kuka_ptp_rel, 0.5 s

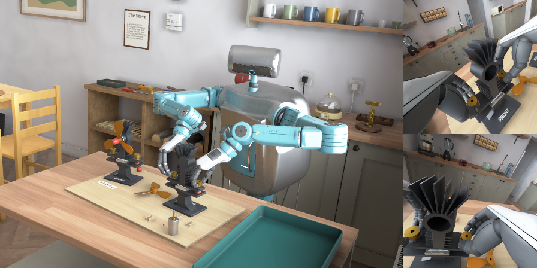R joints 102 4 -88 91 49 -73 105, 560 128 129, 4 42 -91, 100 -8 0, 23, tips 17 27 124, 21 65 125, 4 65 125. L joints 125 70 -113 125 67 -52 76, 522 237 130, 2 -34 -94, -100 -8 0, 22, tips 16 -29 124, 22 -66 126, 4 -66 125. Torso joints 199. Base. Camera 1312 1338 707, -55 -78 -29, -83 56 7

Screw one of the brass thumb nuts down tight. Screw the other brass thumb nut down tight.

R: PTP_REL {A1 -2.68, A2 2.21, A3 5.13, A4 -17.31, A5 37.62, A6 17.67, A7 -69.16}
R: GRIP(27.2)
R: SET_thumb({thumb_x -0.6, thumb_y -2.4, thumb_z -0.7})
R: SET_index({index_x 0.0, index_y 1.5, index_z -0.1})
R: SET_middle({middle_x 0.0, middle_y 1.3, middle_z -0.1})
L: PTP_REL {A1 -2.99, A2 -15.07, A3 4.15, A4 4.53, A5 -8.33, A6 -34.62, A7 52.00}
L: GRIP(28.8)
L: SET_thumb({thumb_x -1.3, thumb_y 2.2, thumb_z 0.0})
L: SET_index({index_x 0.1, index_y -3.2, index_z 0.1})
L: SET_middle({middle_x 0.0, middle_y -3.7, middle_z 0.2})
SET_torso({t1 -1.2})
